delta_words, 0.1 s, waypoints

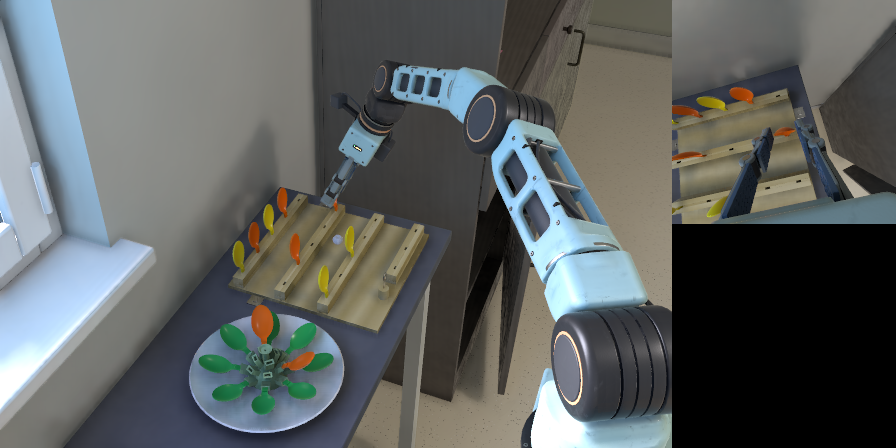R -5 896 1231, -38 91 16, 39 0 92, 40. Base. Camera 968, 0 62 78, 100 0 0

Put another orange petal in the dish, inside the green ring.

R right 0 tipright 1 close 11 B500500500
